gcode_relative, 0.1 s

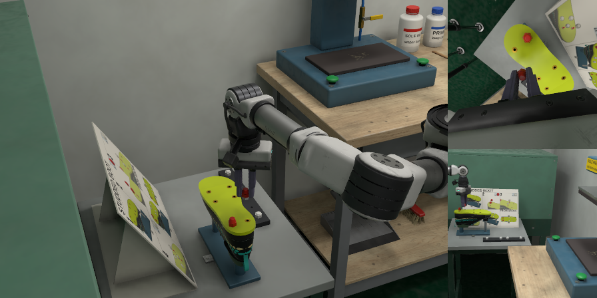R 631 172 1001, 1 -1 -100, 92 38 1, 15. Base. Camera 125 1052 1717, 46 -72 -51, -85 -52 -3

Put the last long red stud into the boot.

G91 G1 X-3.9 Y6.6 Z-3.8 A-0.1 B0.1 C1.2 S0.5
